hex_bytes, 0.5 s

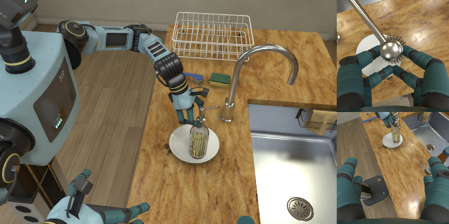R -109 493 258, 35 57 74, 87 8 -48, 112, tips 19 -66 131, 19 66 131, -19 66 131, -19 -66 131. L 89 714 657, 40 90 -17, -38 0 -92, 24, tips 18 19 130, 19 -21 131, -19 -5 125, -19 5 125. Camera 925, 0 71 70, 100 0 0

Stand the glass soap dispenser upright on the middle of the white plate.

8047FC8048008008000008008008008008008008008008008008008006CB5DA80585D80273FEB37FF80780D80080C7F4800800800800800800
